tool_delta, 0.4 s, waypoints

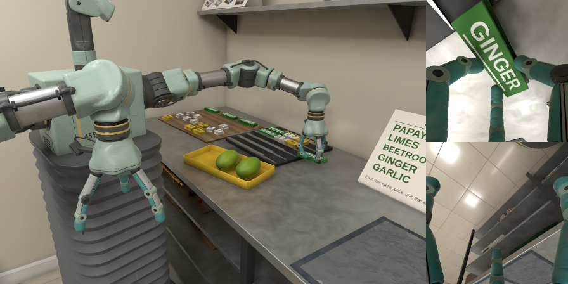R -179 335 515, 0 100 0, 75 0 66, 142, tips 0 -82 147, 71 41 147, -71 41 147. L 388 478 1086, 4 100 -6, 85 0 52, 42, tips 0 33 147, 23 -14 145, -24 -14 145. Base. Camera 523, 0 36 93, 100 0 0

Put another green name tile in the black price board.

R499499501 L534501504500500500485t500487496i498509498m500508499 B500500500
